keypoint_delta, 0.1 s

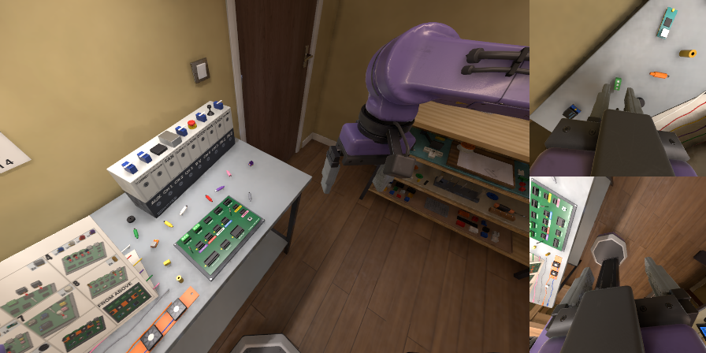R 171 303 260, 0 100 0, 100 0 5, 94. L -757 616 187, 0 99 14, 100 -1 4, 29. Base. Camera 1544, 0 74 68, 100 0 0

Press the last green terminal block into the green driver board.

R501500500 L500518499497500501497499500 B500500500
